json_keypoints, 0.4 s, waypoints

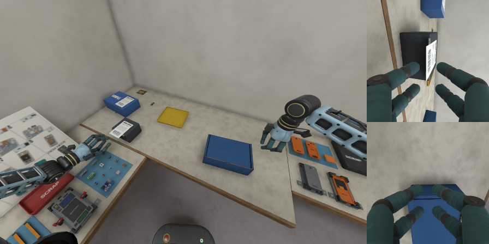R 457 -357 156, 0 0 -100, -97 26 0, 12, tips 19 -14 131, 19 14 131, -19 14 131, -19 -14 131. L 489 437 91, 87 -41 -25, 23 -11 97, 23, tips 19 20 131, 19 -20 132, -19 -20 131, -19 20 131. Base. Head 3 46. Camera 133 5 623, 69 4 -72, 5 -100 0
{"right": {"points": [457.2, -356.7, 275.7, 472.9, -360.6, 155.7, 442.1, -352.4, 155.7], "thumb": [18.7, -14.2, 131.0], "index": [18.6, 13.9, 130.9], "middle": [-18.6, 14.2, 130.8], "ring": [-18.6, -14.0, 130.9]}, "left": {"points": [384.2, 487.1, 121.4, 494.1, 435.1, 111.8, 484.2, 439.6, 70.2], "thumb": [18.7, 19.6, 131.4], "index": [18.6, -19.5, 131.5], "middle": [-18.6, -19.7, 131.4], "ring": [-18.6, 19.5, 131.3]}, "base": [0.0, 0.0, 0.000], "head": [0.052, 0.800]}

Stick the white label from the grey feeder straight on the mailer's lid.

{"right": {"points": [458.0, -356.6, 275.4, 473.4, -360.5, 155.4, 442.9, -352.3, 155.3], "thumb": [18.7, -14.3, 130.7], "index": [18.6, 14.2, 131.0], "middle": [-18.6, 14.0, 131.0], "ring": [-18.6, -13.8, 131.1]}, "left": {"points": [394.1, 483.2, 116.9, 504.0, 431.2, 107.3, 494.0, 435.7, 65.7], "thumb": [18.7, 19.0, 131.4], "index": [18.6, -19.4, 131.5], "middle": [-18.6, -19.2, 131.4], "ring": [-18.6, 19.6, 131.2]}, "head": [0.055, 0.802]}
